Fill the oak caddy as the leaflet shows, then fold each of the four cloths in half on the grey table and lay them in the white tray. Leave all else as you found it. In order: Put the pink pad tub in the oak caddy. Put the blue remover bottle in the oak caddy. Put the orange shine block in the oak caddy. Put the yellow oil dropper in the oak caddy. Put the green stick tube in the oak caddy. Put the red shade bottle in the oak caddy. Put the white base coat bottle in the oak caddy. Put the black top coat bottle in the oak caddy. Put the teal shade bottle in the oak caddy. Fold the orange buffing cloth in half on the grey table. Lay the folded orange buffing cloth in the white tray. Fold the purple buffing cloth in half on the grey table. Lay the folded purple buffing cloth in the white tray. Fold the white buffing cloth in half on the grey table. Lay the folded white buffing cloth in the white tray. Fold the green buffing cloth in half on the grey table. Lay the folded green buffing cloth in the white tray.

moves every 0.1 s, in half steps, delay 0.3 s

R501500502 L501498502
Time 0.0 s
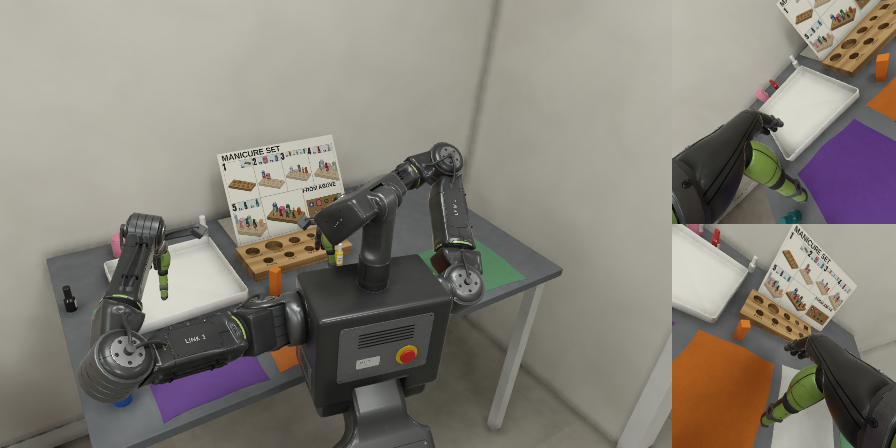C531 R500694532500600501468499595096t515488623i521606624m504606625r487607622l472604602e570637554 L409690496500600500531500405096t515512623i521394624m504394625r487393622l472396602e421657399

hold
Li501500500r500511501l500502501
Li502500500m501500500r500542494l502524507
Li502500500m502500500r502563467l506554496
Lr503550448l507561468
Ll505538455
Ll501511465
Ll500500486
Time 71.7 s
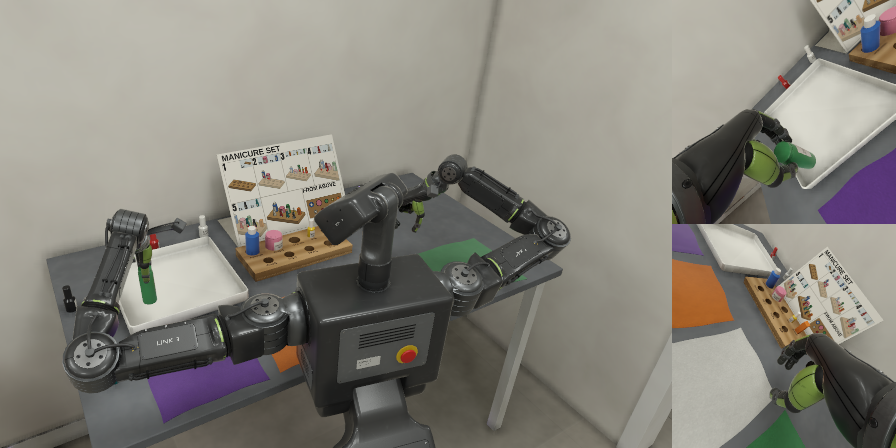C531 R556695579500600500410500544038t515520624i524573625m506573625r490541565l479539559e640676536 L393700518499600500534500406028t515477624i524434625m507434626r490458557l478459551e398681426

L574498561500520500500
L574498561502520499500e493490576
L574498561502520499500e496488576
L574496561500520500500e500488583
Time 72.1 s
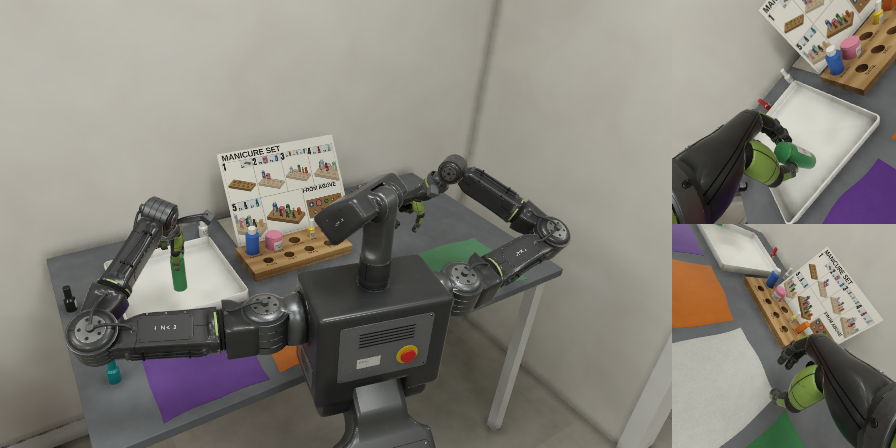C531 R556695579500600500410500544038t515520624i524573625m506573625r490541565l479539559e640676536 L409700532499600500520500402028t516477624i524434625m507434626r490457556l478458551e393681441

L574498561500522500500e505488585
L574498561502520499500e511494586
L574498561502520499500e516496588
L573498562500520500500e521494587
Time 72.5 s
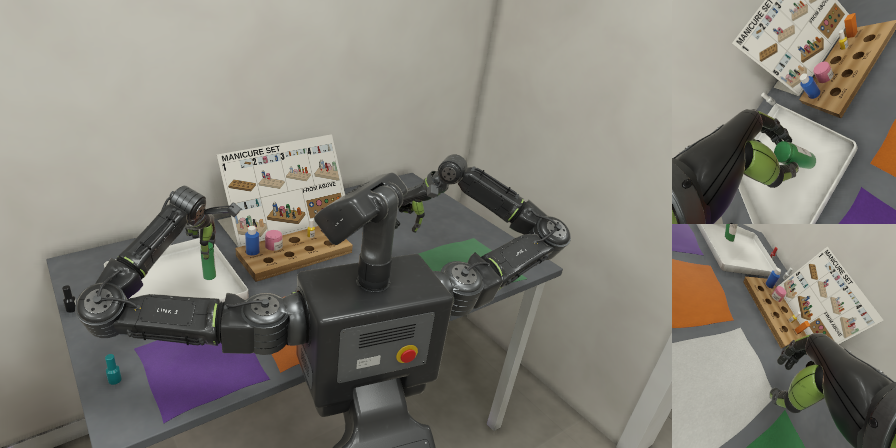C531 R556695579500600500410500544038t515520624i524573625m506573625r490541565l479539559e640676536 L425700545499600499504499400028t516477624i524434625m507434626r490457556l478458551e392678459

L569498564500520500500e525492583
L568498565502520499500e530494580
L567498568502520499500e537492580
Re501494497 L567500568500520500500
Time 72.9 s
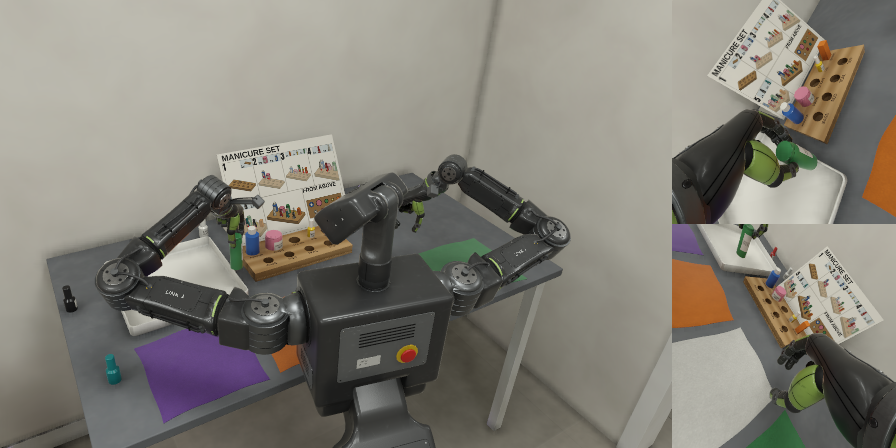C531 R557695579500600500410500544038t515520624i524573625m506573625r490541565l479539559e640676536 L441700559500600499489499401028t516477624i524433625m507435626r490457556l478458551e395677478

L566500566500520500500i498508498m499507498
L566498566502520499500
L566500566502518499500
L564500567500518500500
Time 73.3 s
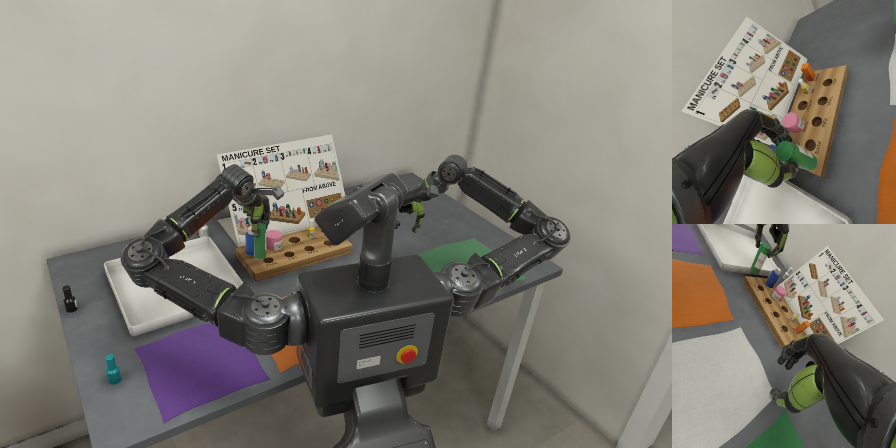C531 R557695580500600500410500544038t515520624i524573625m506573625r490541565l479539559e640675536 L454700572500600499476499403028t516477624i524433625m507435626r490457556l478458551e403675495

L562500568500520500500
L550500575502516499500
L526502582502510499500
L505510580503506501500
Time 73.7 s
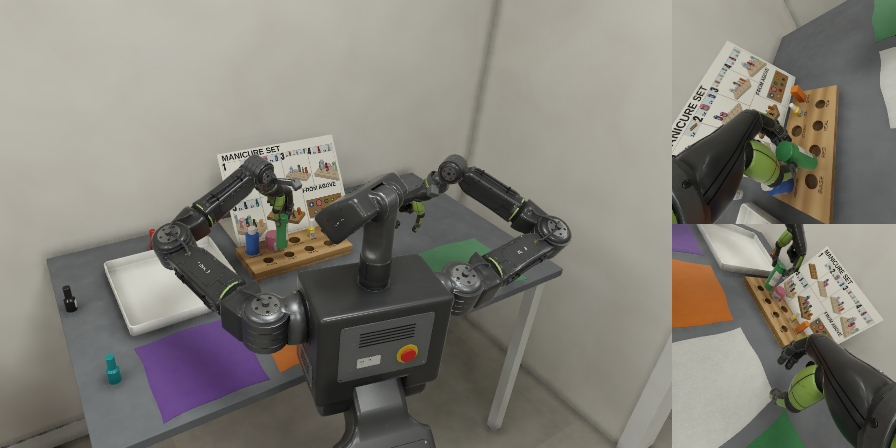C531 R557695580500600500410500544038t515520624i524573625m506573625r490541565l479539559e640675536 L471701589500600498460498408028t516477624i523433626m506435626r490457556l478458551e415675511

L492522567
L489530545
L490532519
L495524503
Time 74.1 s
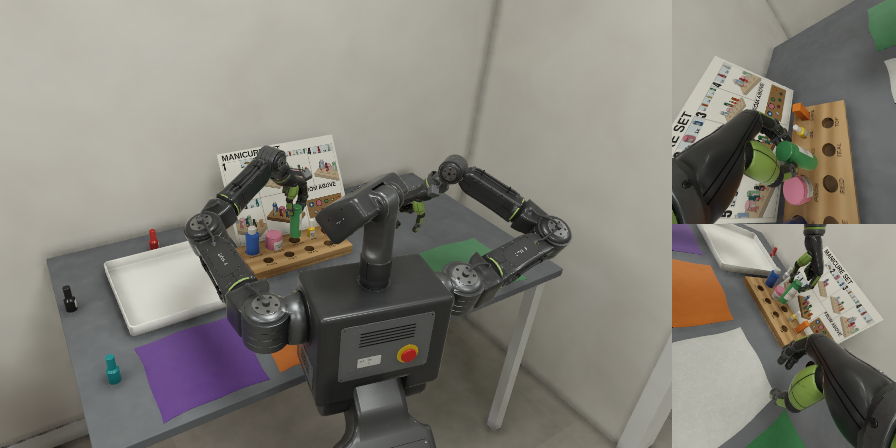C531 R557695580500600500410500544038t515520624i524573625m506573625r490541565l479539559e640675536 L478702606500600498452498412028t516477624i523433626m506435626r490457556l478458551e430675523

hold
hold
L498498497t500485497
hold
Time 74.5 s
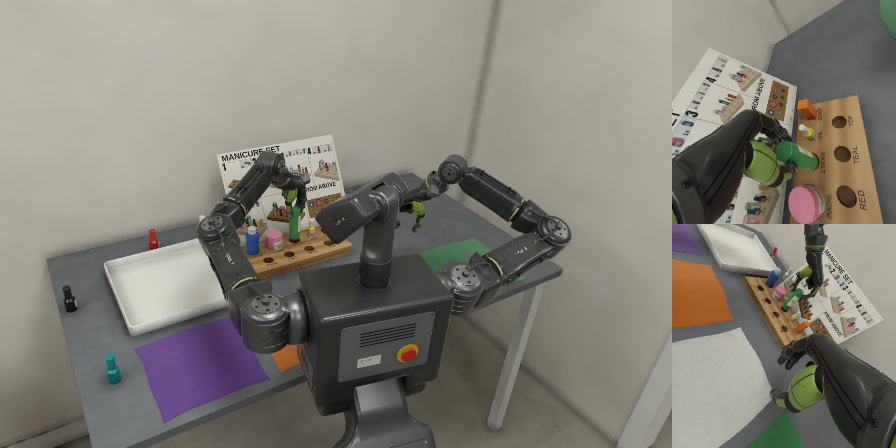C531 R557695580500600500410500544038t515520624i524573625m506573625r490541565l479539559e640675536 L477709613500600499452499412028t516477624i523433626m506435626r490457556l478458551e434678526

hold
L498500497501500497500
L498504497502500496500
L496504498503500498500
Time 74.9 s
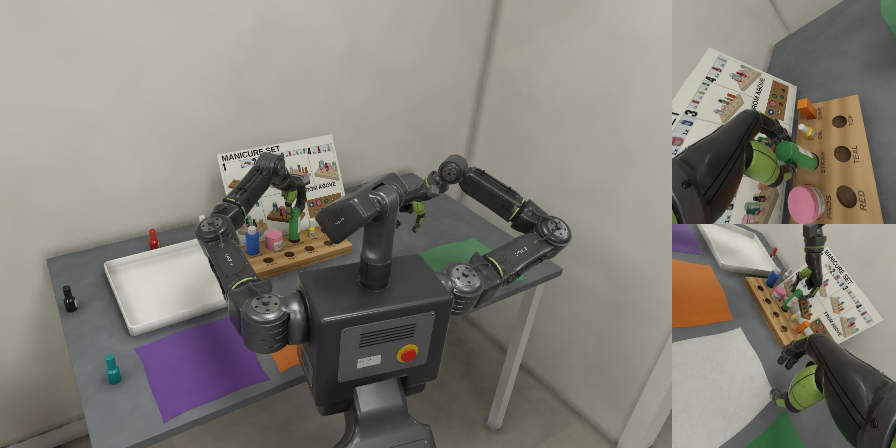C531 R557695580500600500410500544038t515520624i524573625m506573625r490541565l479539559e640675536 L477709613500600499452499412028t516477624i523433626m506435626r490457556l478458551e434678525

L496502498503500498500
L496502498503500498500
L498502497503500498500
hold
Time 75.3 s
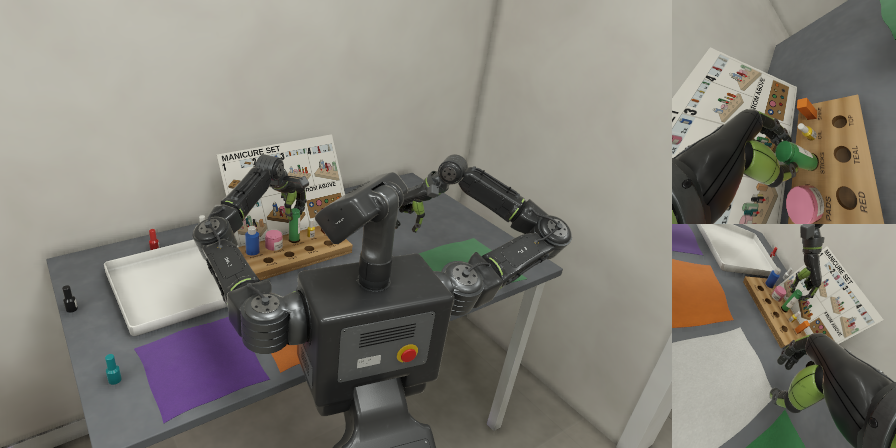C531 R557695580500600500410500544038t515520624i524573625m506573625r490541565l479539559e640675536 L476710613501600500452501412028t516477624i523433626m506435626r490457556l478458551e433680525

hold
L499498498
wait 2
L498500497
Le501496502
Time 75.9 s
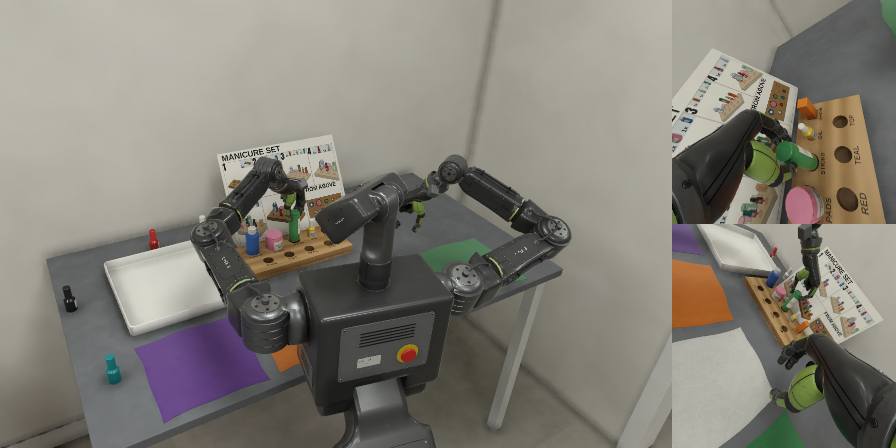C531 R557695580500600500410500544038t515520624i524573625m506573625r490541565l479539559e640675536 L476711613502600502452503412028t516477624i523433626m506435626r490457556l478458551e432681524

L498502497
L498502497
L499502498
L499504498
L499504498
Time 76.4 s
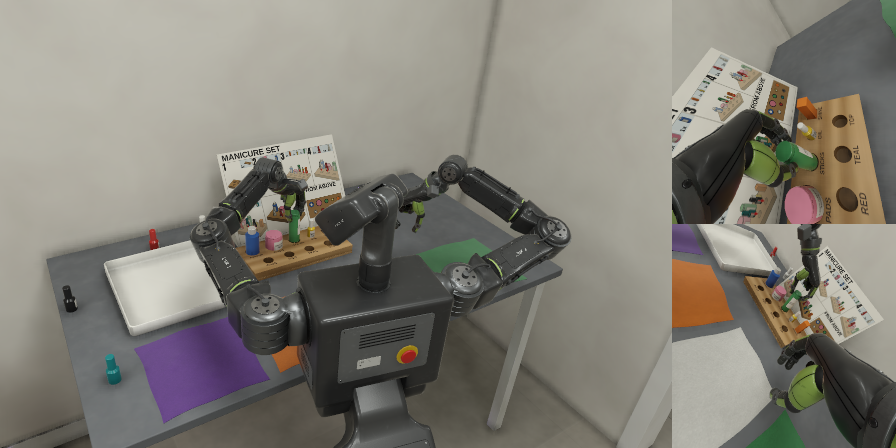C531 R557695580500600500410500544038t515520624i524573625m506573625r490541565l479539559e640675536 L476712613502600502452503412028t516477624i523433626m506435626r490457556l478458551e431681524

L498502497
L498500497t499485497i499509498m501506498
hold
hold
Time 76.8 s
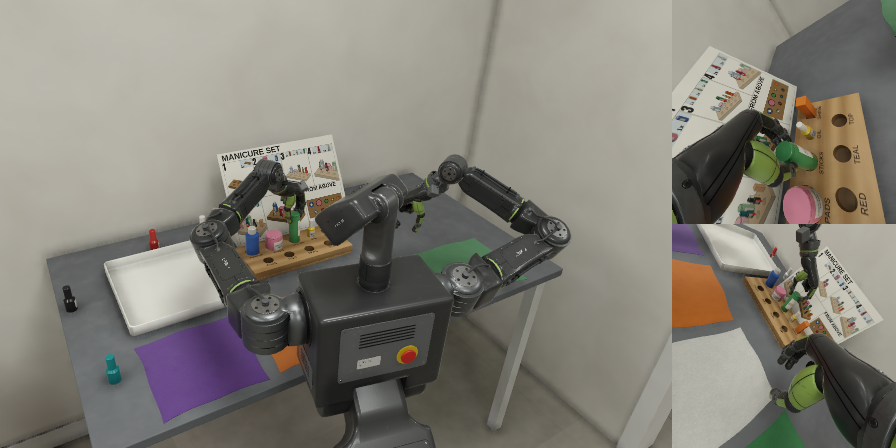C531 R557695580500600500410500544038t515520624i524573625m506573625r490541565l479539559e640675536 L476713613502600502452503412028t516477624i523433626m506435626r490457556l478458551e431681524

hold
Lt502484496
hold
L497498495
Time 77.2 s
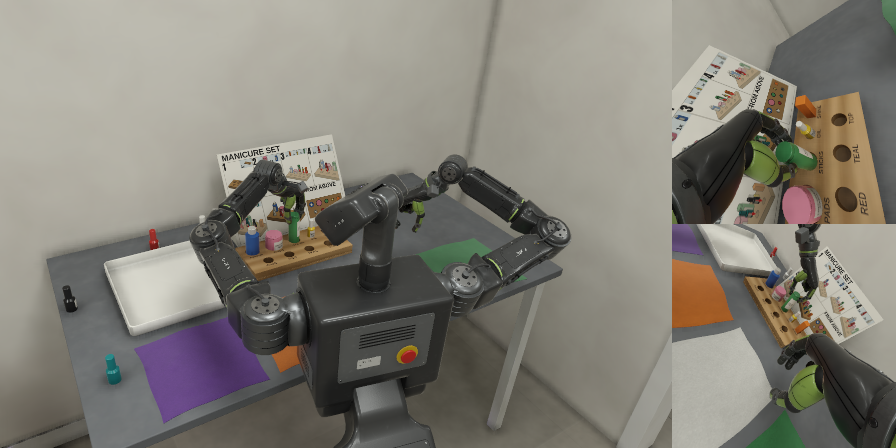C531 R557695580500600500410500544038t515520624i524573625m506573625r490541565l479539559e640675536 L476713613502600502452503412028t514477625i524434626m507435626r490457556l478458551e431682524

hold
hold
hold
L499502498
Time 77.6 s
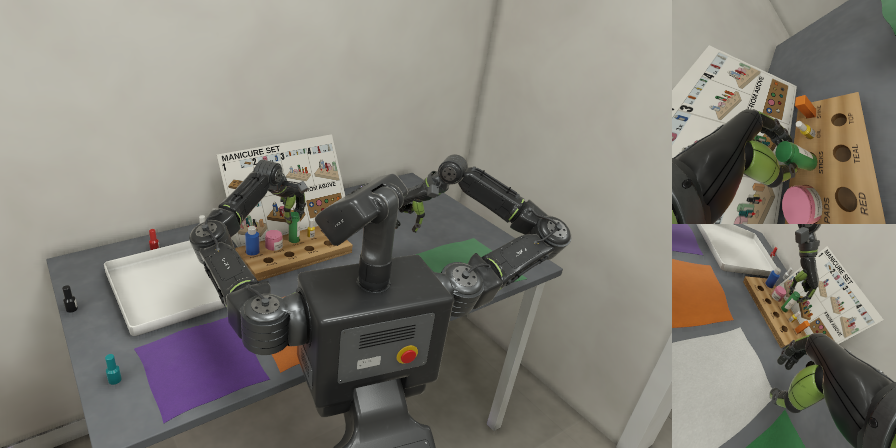C531 R557695580500600500410500544038t515520624i524573625m506573625r490541565l479539559e640675536 L476713612502600502452503412028t515477624i524434626m507435626r490457556l478458551e431682524

L498508497
L498510497
L499508498
L499508498
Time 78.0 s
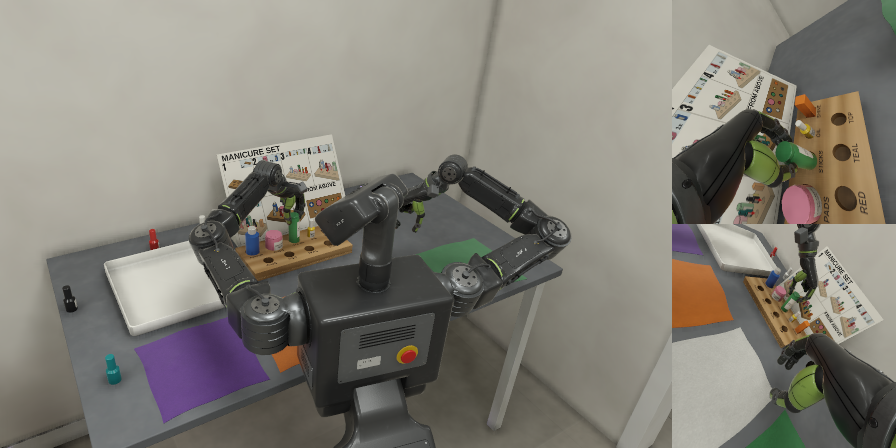C531 R557695580500600500410500544038t515520624i524573625m506573625r490541565l479539559e640675536 L476714612503600502452503412028t515477624i524434626m507435626r490457556l478458551e431682524

L500506496t503484496
L498504497
hold
hold
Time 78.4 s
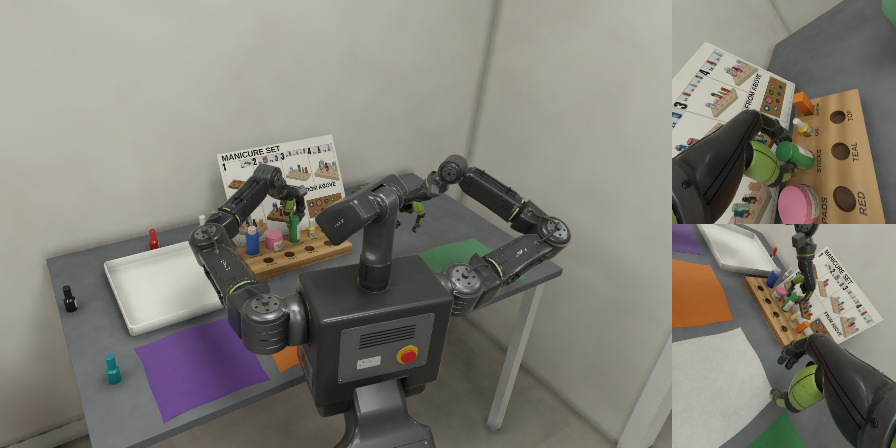C531 R557695580500600500410500544038t515520624i524573625m506573625r490541565l479539559e640675536 L476717612503600502452503412028t515477624i524434626m507435626r490457556l478458551e430683524

hold
Lt500492499i499505499m500503499
Lt499500500i500501500m500501500
Lt500502500i500498500m500498500
Lt500504500i500496500m500496500
Lt500509499i500488499m500486499r500501502l500501501
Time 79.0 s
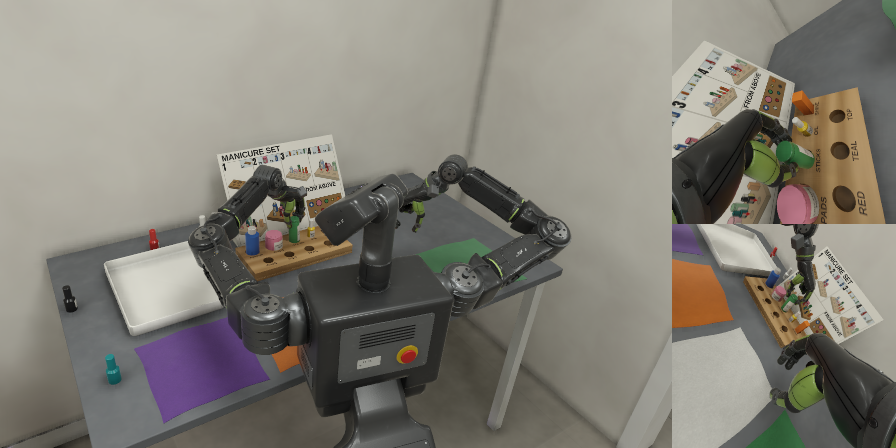C531 R557695580500600500410500544038t515520624i524573625m506573625r490541565l479539559e640675536 L476717612503600502452503412028t516477625i524433626m507435626r490457556l478458551e430684523

Lt500507499r500500504l501502505
Lt499502500i500494500m500493500r500501505l500501503
Lm500499500r501503504l501502505
Li500501500r500502504l501501504
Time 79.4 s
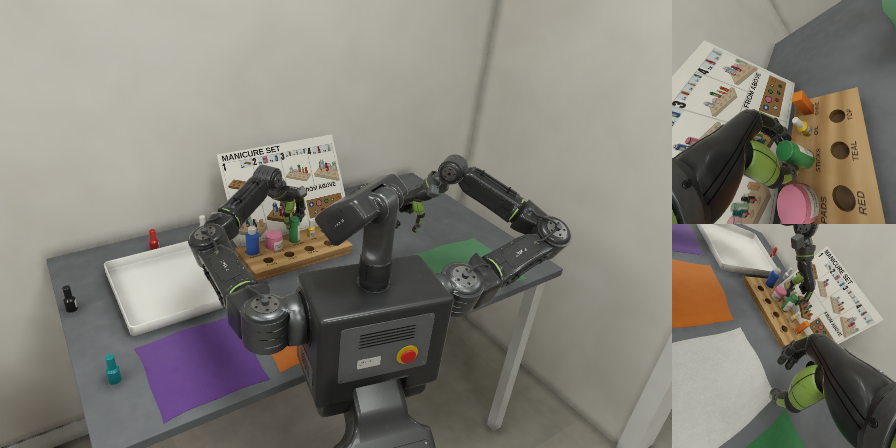C531 R557695580500600500410500544038t515520624i524573625m506573625r490541565l479539559e640675536 L476717612502600502452503412039t516482625i524428626m507429626r490457556l478458551e430684523

Lt500499500r500501504
Lt500499500
Lr500500502l500500502
hold
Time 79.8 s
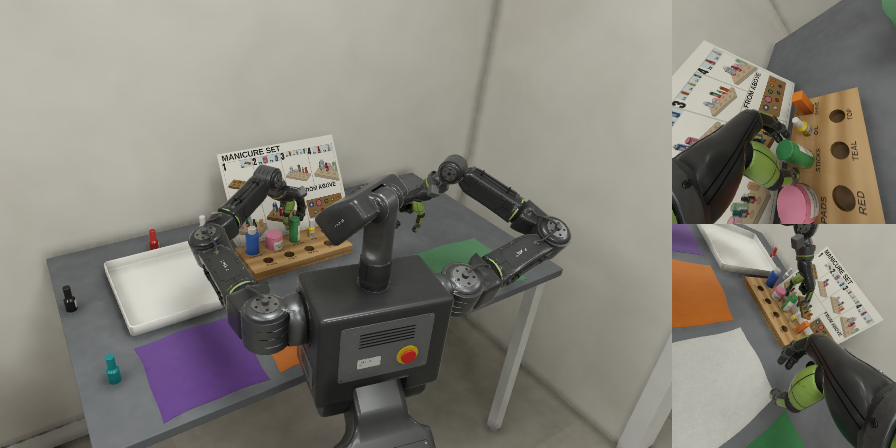C531 R557695580500600500410500544038t515520624i524573625m506573625r490541565l479539559e640675536 L476717612502600502452503412048t515485625i524422626m507422626r490460562l479461557e430684523

L501486497t500497500i500502500m500502500l500500501
L501466497t500492499i499504500m500504499r500500499l500500499
L493444492500498500500t500497500i500502500m500502500r500500501l501500500
L483426487500494500500t500501500r500500501e495460496
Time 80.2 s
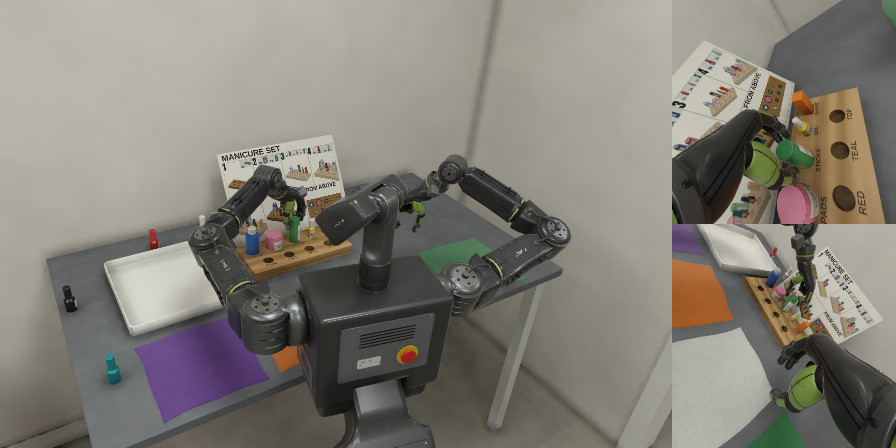C531 R557695580500600500410500544038t515520624i524573625m506573625r490541565l479539559e640675536 L476717612502600502452503412047t515484624i524422625m507422626r490460566l478461560e430684523

L464432474500486500500r500500501e475462480
L442458460502478499500e447478461
L426486448502472499500e431494448
L420492445502472499500
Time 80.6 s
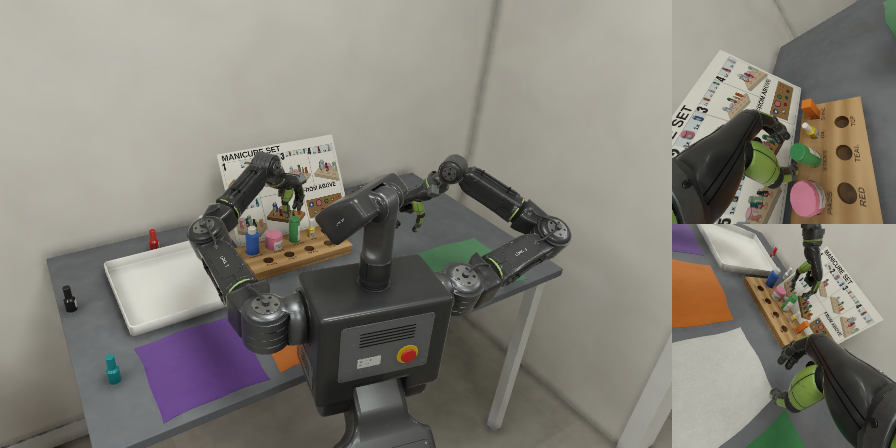C531 R557695580500600500410500544038t515520624i524573625m506573625r490541565l479539559e640675536 L474704611502600502455503411041t515480624i524425625m507424625r490460566l479461560e430678523

L421496444500472500500
L422498446500470500500
L425494446500470500500
L422494446500470500500
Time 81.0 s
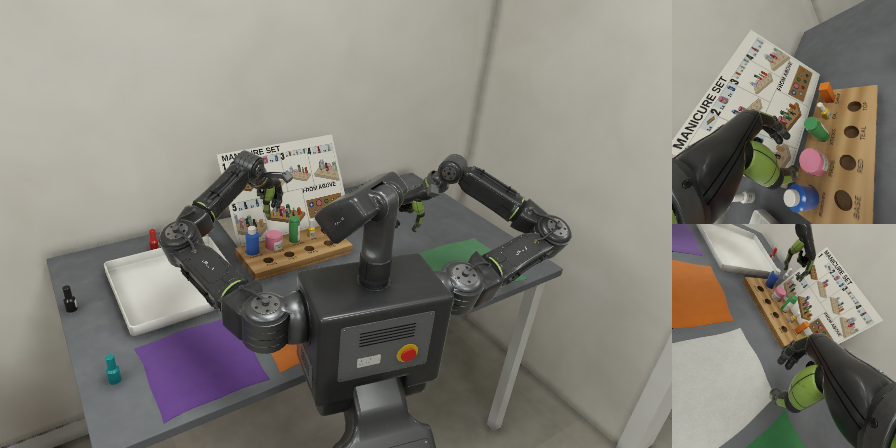C531 R557694580500600500410500544038t515520624i524573625m506573625r490541565l479539559e640674536 L460701602502600504471505404042t515482624i524425625m507424626r490460566l479461560e417675513

L419496452501472502500
L415498461500472500500e469494446
L414502478500472500500e479498464
L412502500500472500500e490504483
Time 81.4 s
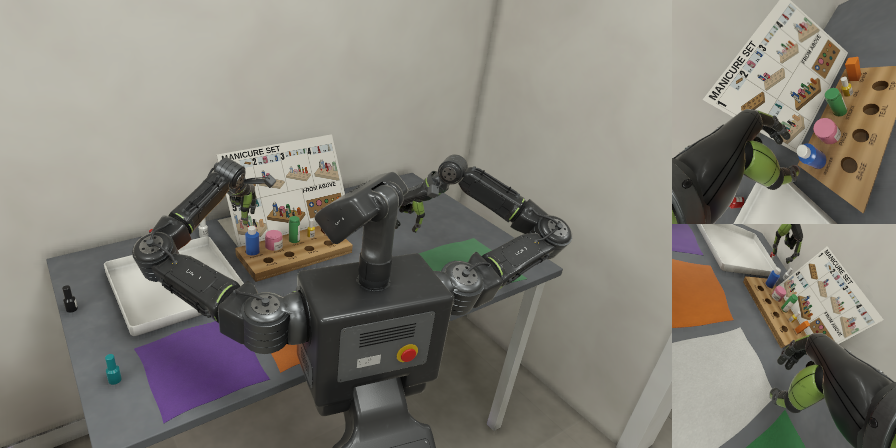C531 R557695580500600500410500544038t515520624i524573625m506573625r490541565l479539559e640675536 L444701590501600505493505400042t515482624i524425625m507424626r490460566l479461560e406676500

L410504515501474502500e497500495
L410506520501476502500
L410500520503476501500
L412502519503474501500
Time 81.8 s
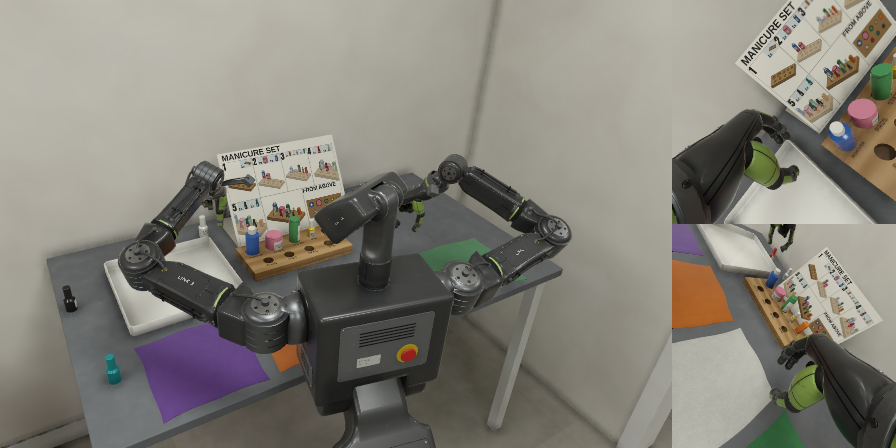C531 R557695580500600500410500544038t515520624i524573625m506573625r490541565l479539559e640674536 L422701587500600505517505402042t515482624i524425625m507424626r490460566l479461560e401676491

L410504520501474502500
L411504522501476502500
L413504521504476502500
L413504521504476502500
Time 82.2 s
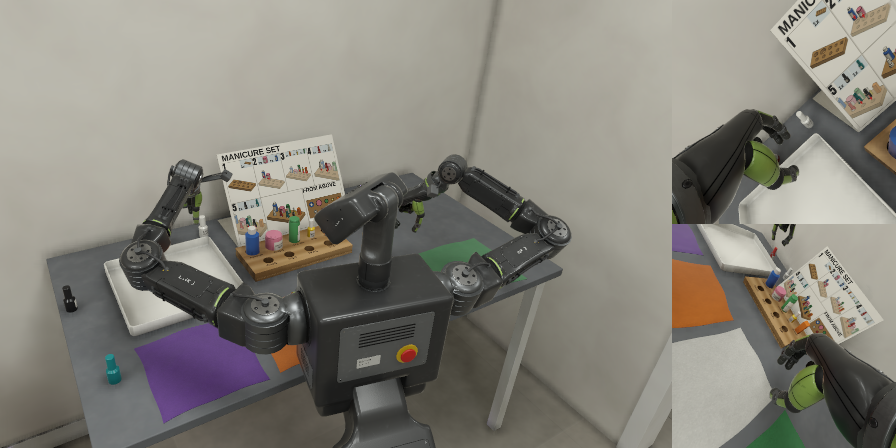C531 R557695580500600500410500544038t515520624i524573625m506573625r490541565l479539559e640675536 L402702591498600506535506407042t515482624i524425625m507424626r490460566l479461560e401677492

L413506521501476502500
L414510522501476502500
L428524519502480503500
L450542513502486503500
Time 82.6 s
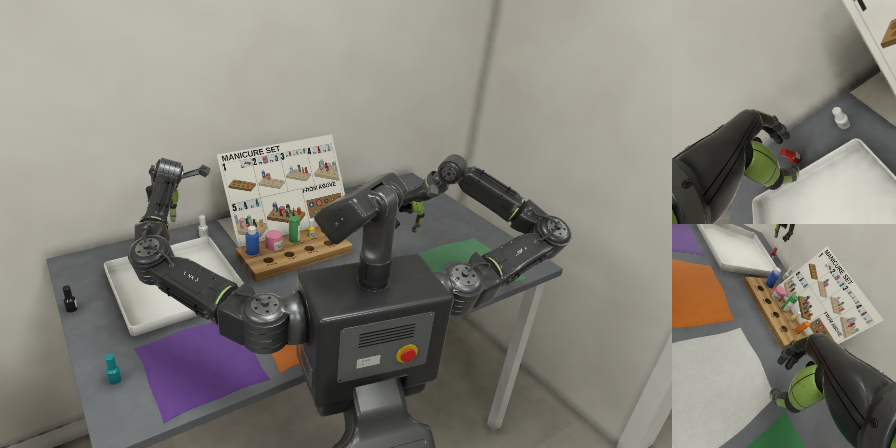C531 R556695580500600500410500544038t515520624i524573625m506573625r490541565l479539559e640675536 L383704596496600507551507414042t515482624i524425625m507424626r490460566l479461560e404677497

L472548507
L489540504
L497524502e501504502
Le500498500
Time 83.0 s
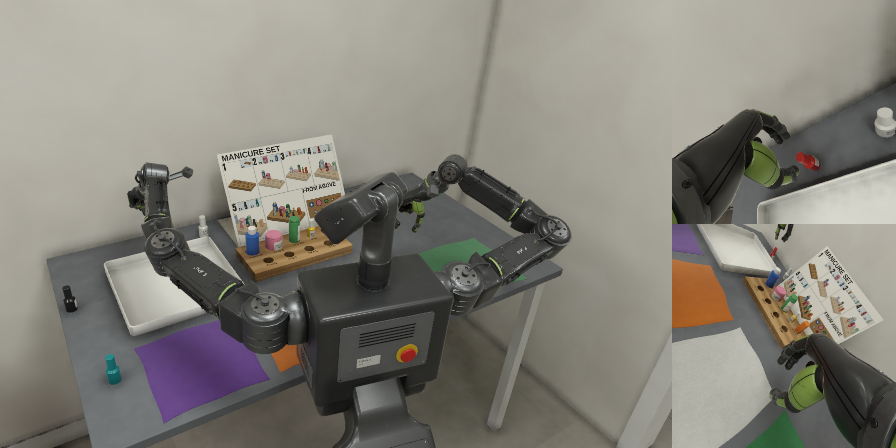C531 R557695580500600500410500544038t515520624i524573625m506573625r490541565l479539559e640675536 L369711600495600506562508422042t515482624i524425625m507424626r490460566l479461560e410677506

hold
hold
hold
hold
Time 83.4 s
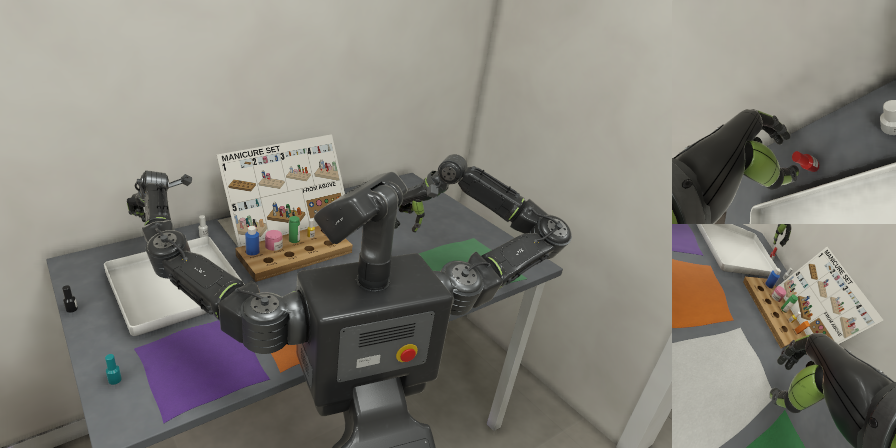C531 R557695580500600500410500544038t515520624i524573625m506573625r490541565l479539559e640675536 L368716601494600507562509422042t515482624i524425625m507424626r490460566l479461560e411679507

hold
L502498499
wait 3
L502508496502498499500
L504520495
L502524496
L502522499
L502524499
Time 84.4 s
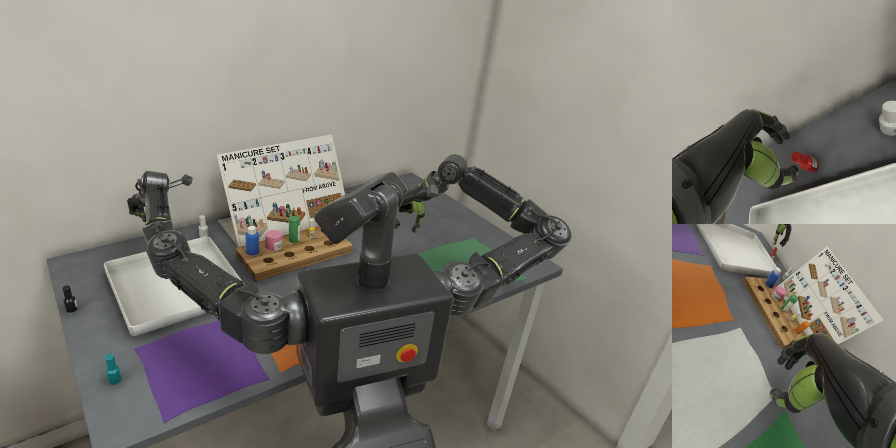C531 R557695580500600500410500544038t515520624i524573625m506573625r490541565l479539559e640675536 L368716601494600507562509422042t515482624i524425625m507424626r490460566l479461560e410680506

L501522497
L501512497
hold
hold
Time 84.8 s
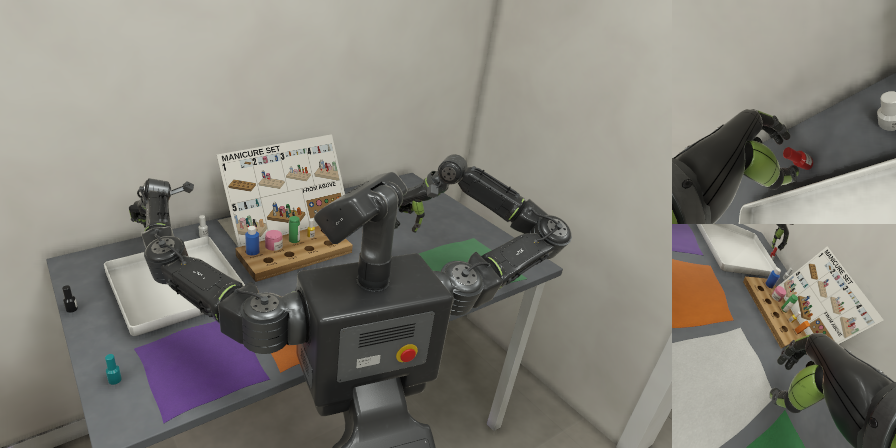C531 R557695580500600500410500544038t515520624i524573625m506573625r490541565l479539559e640675536 L369723601495600507562509422042t515482624i524425625m507424626r490460566l479461560e410683505

hold
Lt500495500i500505500m500506500
hold
Lt500495500i500505500m500506500
Lt500496500i500505500m500506500
